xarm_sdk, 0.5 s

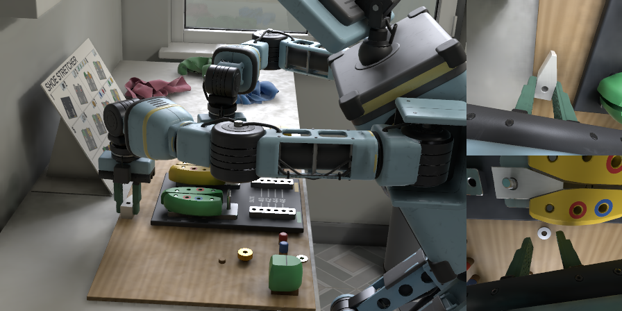R 462 -149 46, 0 0 -100, 97 26 0, 38. L 648 84 31, 0 0 -100, -100 10 0, 25. Base. Camera 379 1466 757, 3 -92 -39, -100 -5 3
right.set_servo_cartesian([462.3, -148.9, 45.6, 180.0, 0.0, 105.0])
right.set_gripper_position(291)
left.set_servo_cartesian([648.3, 83.6, 30.7, -180.0, 0.0, -95.6])
left.set_gripper_position(197)
base.move(0.0, 0.0, 0.0)

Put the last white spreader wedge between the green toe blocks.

left.set_servo_cartesian([601.5, 82.1, 96.2, -179.9, 0.0, -75.6])
left.set_gripper_position(3)
